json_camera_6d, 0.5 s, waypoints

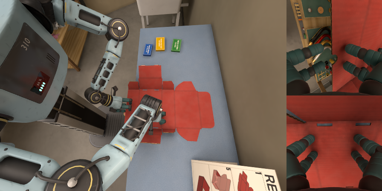R 48 122 673, 10 39 92, -99 -2 11, 69, tips 19 -43 129, 19 43 129, -19 43 129, -19 -43 129. L -79 71 742, 67 32 67, 74 -22 -64, 32, tips 18 24 109, 19 -24 109, -19 -24 109, -19 24 109. Base. Camera 682, -12 -39 -91
{"right": {"position": [0.048, 0.122, 0.673], "rotation": [-0.062, 0.922, -0.383, -0.993, -0.020, 0.115], "gripper": 0.069, "thumb": [0.019, -0.043, 0.129], "index": [0.019, 0.043, 0.129], "middle": [-0.019, 0.043, 0.129], "ring": [-0.019, -0.043, 0.129]}, "left": {"position": [-0.079, 0.071, 0.742], "rotation": [0.062, -0.921, 0.384, 0.741, -0.215, -0.636], "gripper": 0.032, "thumb": [0.018, 0.024, 0.109], "index": [0.019, -0.024, 0.109], "middle": [-0.019, -0.024, 0.109], "ring": [-0.019, 0.024, 0.109]}, "base": [0.000, 0.000, 0.000]}

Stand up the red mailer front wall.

{"right": {"position": [0.049, 0.125, 0.679], "rotation": [-0.062, 0.921, -0.384, -0.995, -0.026, 0.097], "gripper": 0.071, "thumb": [0.019, -0.043, 0.130], "index": [0.019, 0.043, 0.129], "middle": [-0.019, 0.043, 0.129], "ring": [-0.019, -0.043, 0.129]}, "left": {"position": [-0.057, 0.071, 0.739], "rotation": [0.063, -0.921, 0.385, 0.742, -0.215, -0.635], "gripper": 0.032, "thumb": [0.018, 0.023, 0.110], "index": [0.019, -0.024, 0.109], "middle": [-0.019, -0.024, 0.109], "ring": [-0.019, 0.024, 0.109]}, "base": [-0.001, -0.001, 0.000]}
